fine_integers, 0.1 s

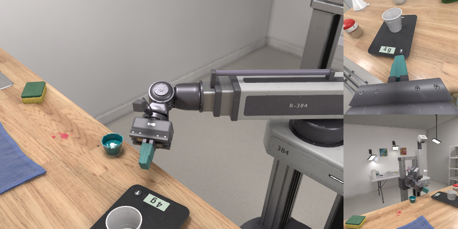R 510 -206 60, 76 49 -43, 55 -84 0, 0. Camera 888 279 621, -57 -59 -57, -72 69 0
51027,-20610,5970,-23271,-6904,-14652,0

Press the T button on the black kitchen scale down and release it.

51377,-20392,5970,-23270,-6901,-14651,4
